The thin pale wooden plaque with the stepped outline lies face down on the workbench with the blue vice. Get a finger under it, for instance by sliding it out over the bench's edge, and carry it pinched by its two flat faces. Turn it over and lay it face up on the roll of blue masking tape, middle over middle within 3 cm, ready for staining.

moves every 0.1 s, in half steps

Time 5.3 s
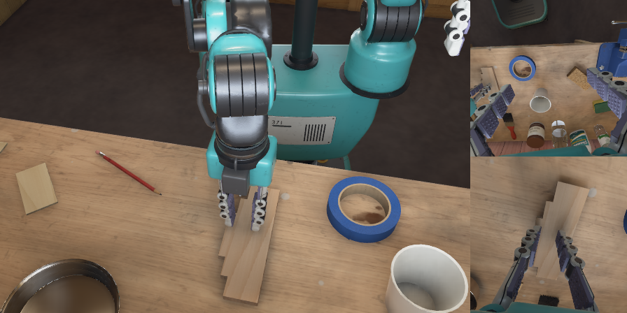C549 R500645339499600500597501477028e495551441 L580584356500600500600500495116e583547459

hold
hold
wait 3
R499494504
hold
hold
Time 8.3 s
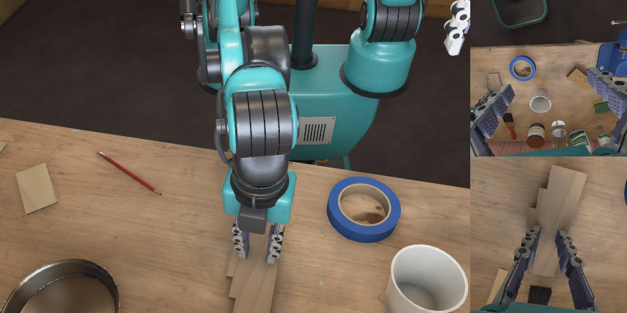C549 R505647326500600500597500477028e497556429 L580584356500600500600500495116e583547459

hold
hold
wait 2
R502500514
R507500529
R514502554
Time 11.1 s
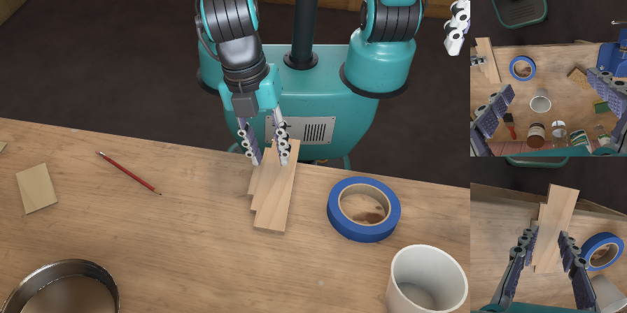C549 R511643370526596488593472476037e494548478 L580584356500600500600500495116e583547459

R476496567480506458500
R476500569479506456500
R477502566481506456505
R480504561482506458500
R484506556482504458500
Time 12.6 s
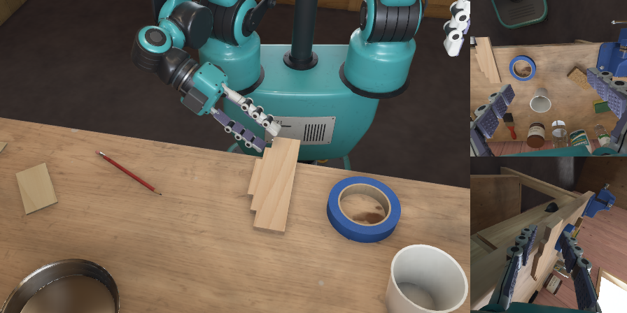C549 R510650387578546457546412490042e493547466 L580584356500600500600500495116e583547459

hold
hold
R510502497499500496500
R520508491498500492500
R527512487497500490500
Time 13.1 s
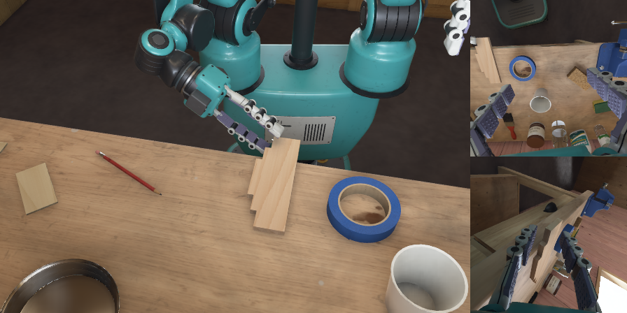C549 R512651387579543457544411490042e492547464 L580584356500600500600500495116e583547459

R529512486499500490500
R522508489499500492500
R515504495
R508502498
hold
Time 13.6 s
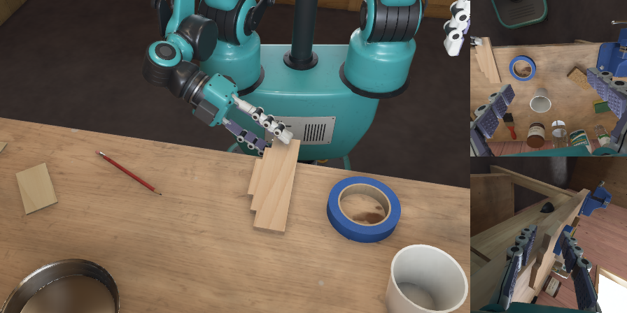C549 R515653384581540457540409491042e487548454 L580584356500600500600500495116e583547459

hold
R501498502499500498474
hold
hold
hold
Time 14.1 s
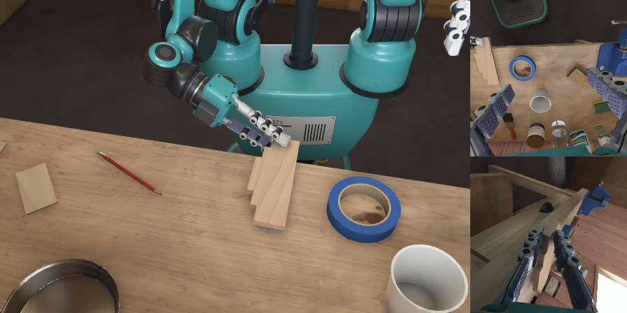C549 R516653384581539456539408491020e486549453 L580584356500600500600500495116e583547459

hold
hold
R499498503
R501490502501500504500
R503478501501500504490
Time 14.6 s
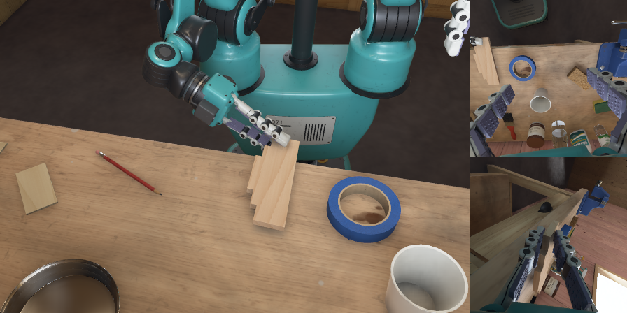C549 R516652384581539457539408491018e486549453 L580584356500600500600500495116e583547459

R503472497
R501468491501500502491
R496466482500500500493
R494464477500500500494
R494464475498500501494
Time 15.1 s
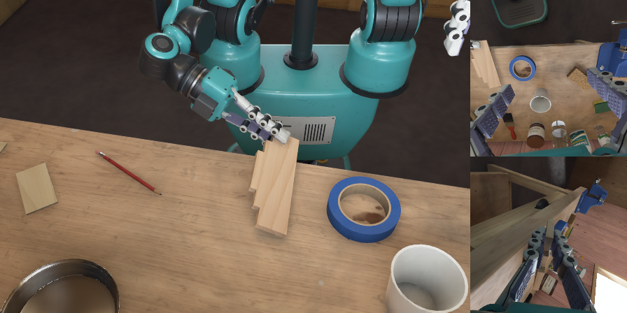C549 R515646381581540457540409490011e492547463 L580584356500600500600500495116e583547459

R494466477498500501494
R497476484
hold
R499492498
hold
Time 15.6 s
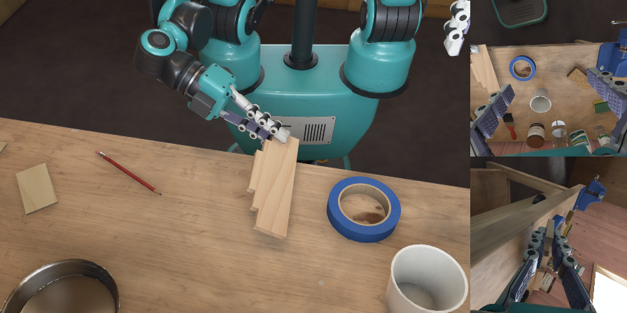C549 R515642378581540457540409491011e493547467 L580584356500600500600500495116e583547459

hold
hold
R501492496490496503500
R502488487480492509500
R505480475461486517500
R508476468447480526500
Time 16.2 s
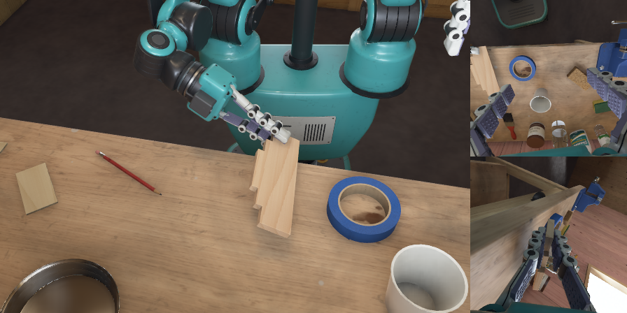C549 R515641376581539457544410501011e493547467 L580584356500600500600500495116e583547459

R510472461433474532500
R511472456426470537500
R514472451420468539500
R513474449419468541500
R515476449417470542500
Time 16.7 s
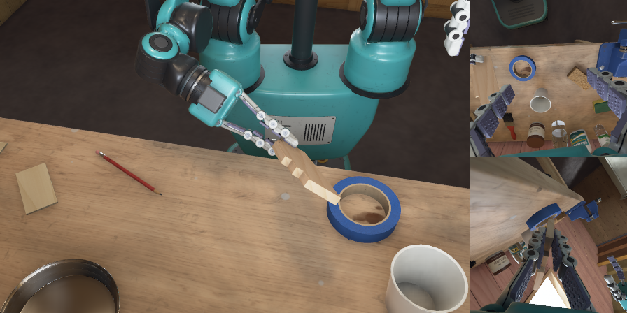C549 R517636367581537454558437552011e493547466 L580584356500600500600500495116e583547459

R515476449417470542500
R517480448415470542500
R519482448416470544500
R519486448417472544500
R519488448418472546500
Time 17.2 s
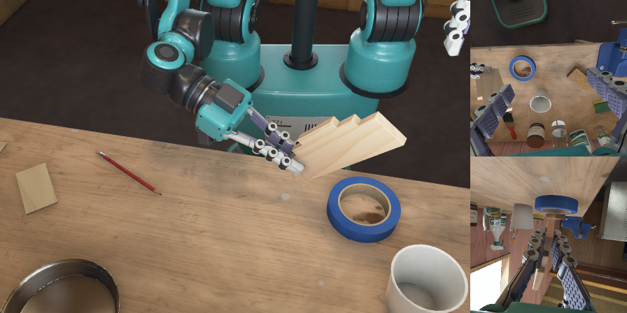C549 R521633356581533451553496585011e492547460 L580584356500600500600500495116e583547459

R521492447418474546500
R521496447416474546500
R521500447416474546500
R521504449419474548500
R519510450419474548500
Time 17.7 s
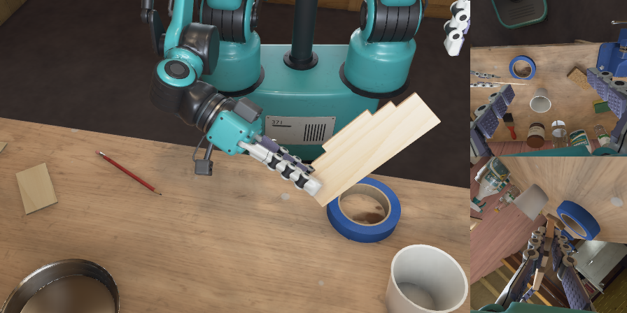C549 R525633345580530448528558577011e490549452 L580584356500600500600500495116e583547459

R520516451419476548500
R517522456423478546500
R515524463428480544500
R512526471439482539500
R510524478449486531500
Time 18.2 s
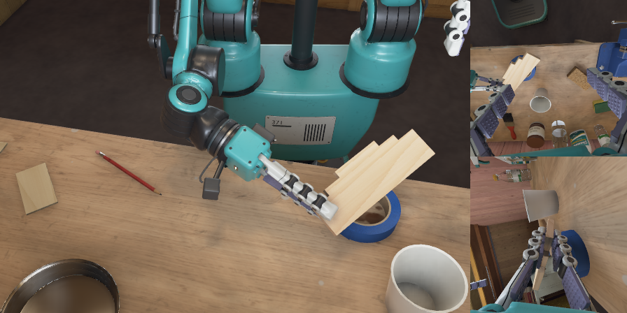C549 R529638336579528445494592537011e489551441 L580584356500600500600500495116e583547459

R506522485465490522500
R505516490479494513500
R503510497
hold
hold
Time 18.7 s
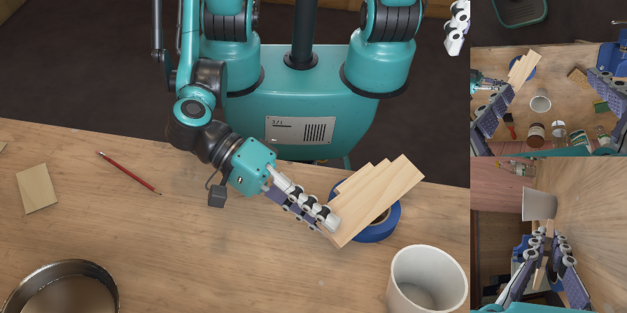C549 R530642333579527445482596521011e489553435 L580584356500600500600500495116e583547459

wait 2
R498498501
R497502499
R499508498
R499510496
R499510498
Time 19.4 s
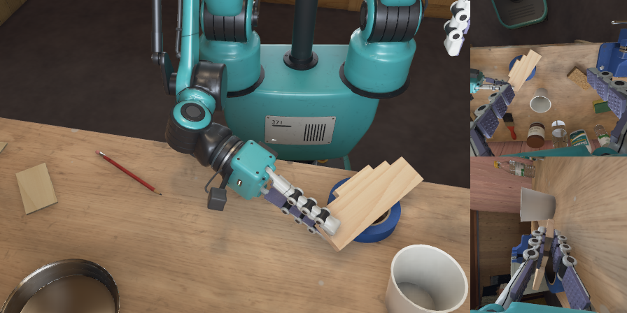C549 R530643333579527445483596521011e489554433 L580584356500600500600500495116e583547459

R499510498
R501510502
R501512502
R501496502
hold
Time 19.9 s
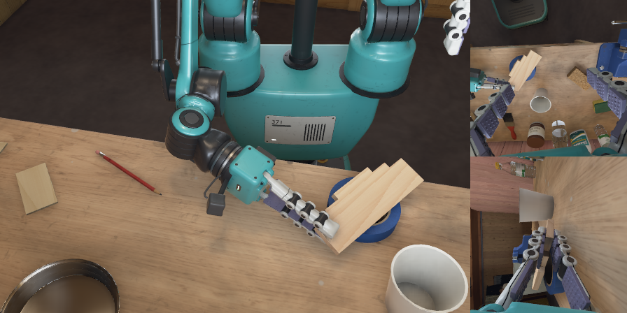C549 R529644333580524444485597521011e488556430 L580584356500600500600500495116e583547459

hold
R501494502
hold
hold
R501496502500500500525
hold
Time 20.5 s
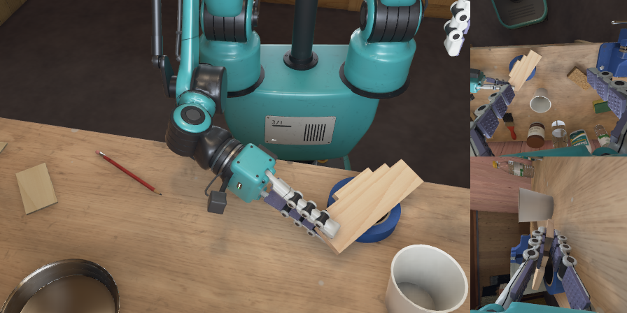C549 R529644333579527445482596522011e489555432 L580584356500600500600500495116e583547459

hold
hold
hold
hold
R499500503
R499508503
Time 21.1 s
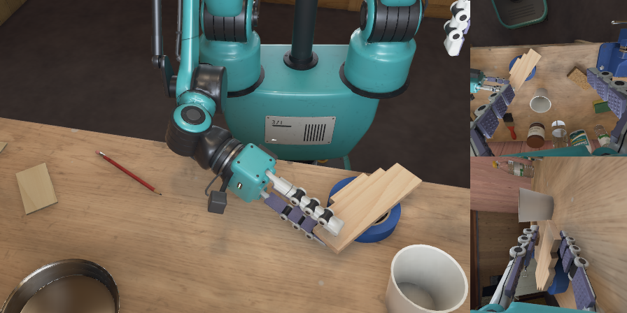C549 R530644333579527445482596522036e489555432 L580584356500600500600500495116e583547459

R494510500
R485508499
R469502495
R452498495
R436492491501500502500
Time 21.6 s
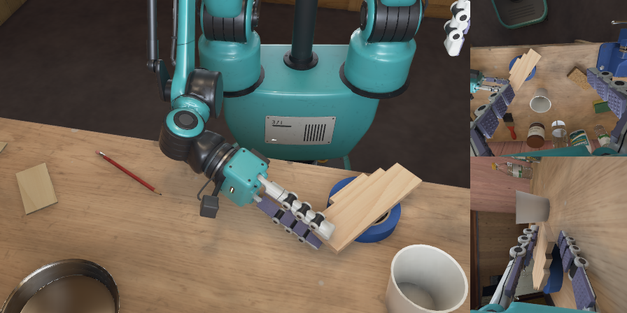C549 R525646332579527445483596522036e487556430 L580584356500600500600500495116e583547459

R425486491503500503500
R423466489506500506500
R430440491509500508500
R444416495509500508500
R461404496509500508500
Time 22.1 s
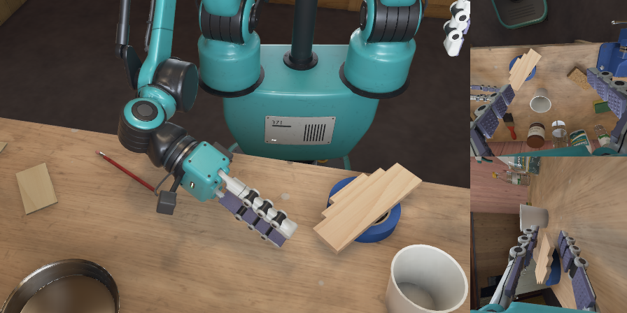C549 R511638330578532446479594526036e484553437 L580584356500600500600500495116e583547459

R474410498508500506540
R483426499505502503540
R490450501501502502540
R494472502500502500540
R498486501497500499540
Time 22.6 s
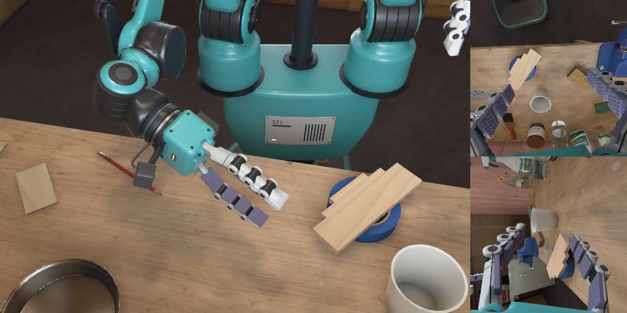C549 R507625329576537447476592529084e487550447 L580584356500600500600500495116e583547459

R500494500
hold
R501498502500500500500
hold
hold
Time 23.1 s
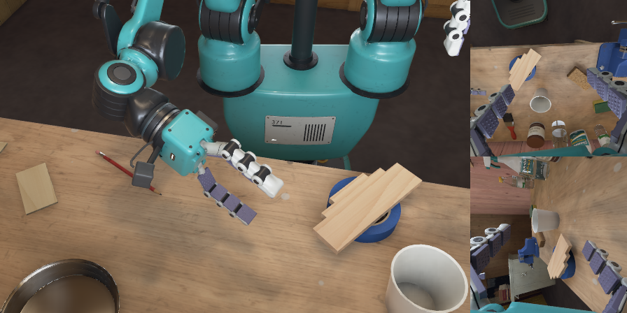C549 R507625329577536447476593529115e487550447 L580584356500600500600500495116e583547459

hold
hold
hold
hold
hold
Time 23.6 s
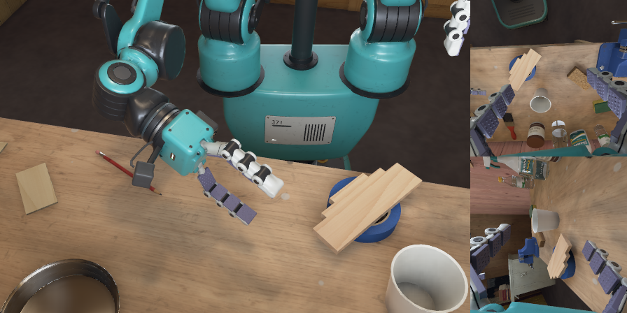C549 R507625329577536447476593529115e487550447 L580584356500600500600500495116e583547459

done
